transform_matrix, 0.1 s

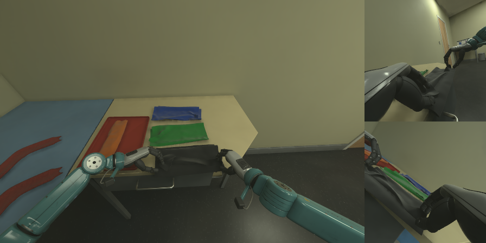R 472 -159 831, 43 29 -85, 84 21 50, 21, tips 15 29 124, 21 65 125, 4 64 125. L 460 97 831, -8 -66 -74, -71 56 -42, 21, tips 15 -29 124, 21 -64 125, 4 -65 125. Base. Head 0 41. Camera 170 0 1326, 75 0 -66, 0 -100 0
right matrix: -0.323 0.841 0.434 0.472 0.934 0.210 0.288 -0.159 0.151 0.498 -0.854 0.831; gripper: 0.021; thumb: 0.015 0.029 0.124; index: 0.021 0.065 0.125; middle: 0.004 0.064 0.125
left matrix: -0.697 -0.713 -0.078 0.460 -0.498 0.559 -0.663 0.097 0.516 -0.424 -0.745 0.831; gripper: 0.021; thumb: 0.015 -0.029 0.124; index: 0.021 -0.064 0.125; middle: 0.004 -0.065 0.125
base: 0.000 0.000 0.000
head: 0.000 0.720

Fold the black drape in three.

right matrix: -0.324 0.841 0.434 0.464 0.934 0.211 0.288 -0.158 0.151 0.498 -0.854 0.831; thumb: 0.016 0.029 0.124
left matrix: -0.697 -0.712 -0.079 0.453 -0.496 0.560 -0.664 0.099 0.517 -0.423 -0.744 0.832; thumb: 0.015 -0.028 0.124
